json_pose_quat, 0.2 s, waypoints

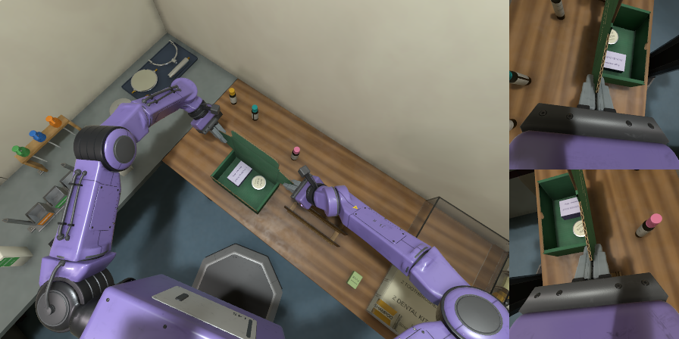R 504 -71 128, 20 61 -76, 95 -31 0, 7. L 588 205 128, -17 -62 -77, -96 26 0, 7. Base. Camera 274 -57 958, 28 13 -95, 36 -93 -3
{"right": {"position": [0.504, -0.071, 0.128], "rotation": [0.200, -0.761, -0.551, -0.279], "gripper": 0.007}, "left": {"position": [0.588, 0.205, 0.128], "rotation": [0.271, 0.571, -0.747, 0.206], "gripper": 0.007}, "base": [0.000, 0.000, 0.000]}

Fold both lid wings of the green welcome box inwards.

{"right": {"position": [0.494, -0.067, 0.127], "rotation": [0.172, -0.813, -0.474, -0.293]}, "left": {"position": [0.578, 0.207, 0.128], "rotation": [0.250, 0.641, -0.687, 0.235]}}
